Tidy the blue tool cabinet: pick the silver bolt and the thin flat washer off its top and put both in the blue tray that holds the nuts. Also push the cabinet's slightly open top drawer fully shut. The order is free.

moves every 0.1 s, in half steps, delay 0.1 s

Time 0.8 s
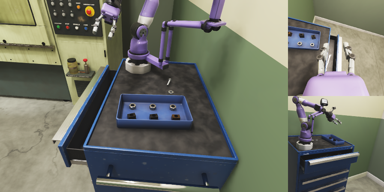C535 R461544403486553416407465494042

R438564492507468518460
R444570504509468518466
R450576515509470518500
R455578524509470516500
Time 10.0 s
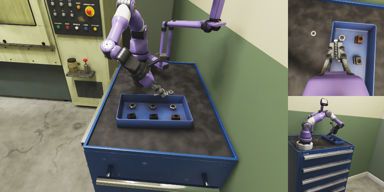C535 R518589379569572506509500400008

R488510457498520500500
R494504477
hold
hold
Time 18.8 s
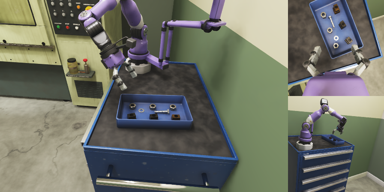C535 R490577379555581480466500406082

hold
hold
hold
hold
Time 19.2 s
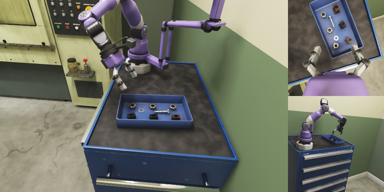C535 R490577379555581480466500406082

hold
hold
hold
hold
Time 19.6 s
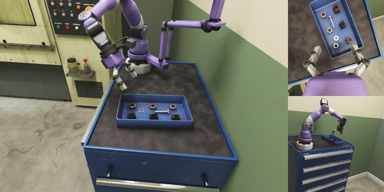C535 R490577379555581480466500406082

hold
hold
hold
hold
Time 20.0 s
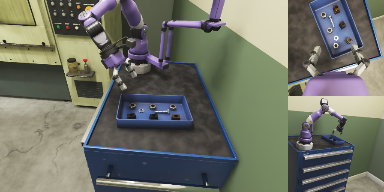C535 R490577379555581480466500406082

hold
hold
hold
hold
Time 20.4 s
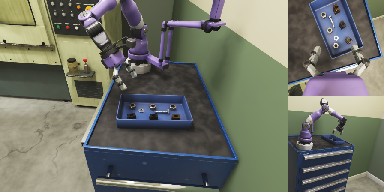C535 R490577379555581480466500406082

done
